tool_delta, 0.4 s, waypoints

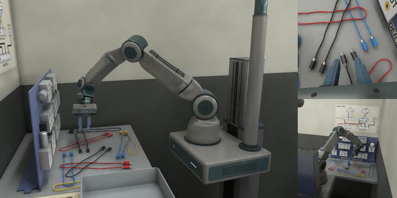R -314 446 1256, 0 88 -47, -100 0 -1, 28. Base. Camera 555, 0 23 97, 100 1 0

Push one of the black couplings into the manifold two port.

R476530529517502467500 B500500500
